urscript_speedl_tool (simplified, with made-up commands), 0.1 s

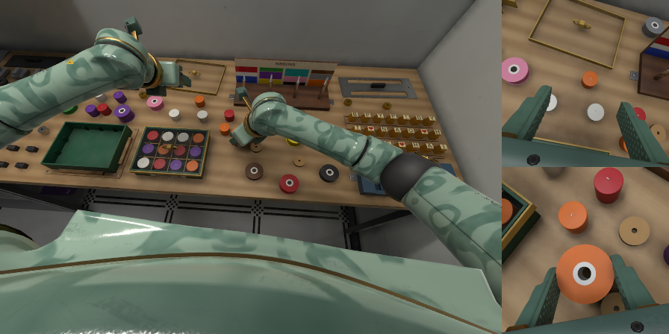R -33 517 359, -36 87 35, 70 0 72, 54. L -212 386 443, 5 77 64, 100 -1 -6, 72. Base. Camera 568, 0 90 43, 100 0 0

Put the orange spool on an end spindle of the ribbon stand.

right: speedl(in_tool([-0.033, 0.155, -0.154, -0.11, -0.06, 0.30]), a=5)
right: rq_move(144)
left: speedl(in_tool([0.000, 0.000, 0.000, 0.00, 0.00, 0.00]), a=5)
left: rq_move(88)
set_base([0.000, 0.000, 0.00])
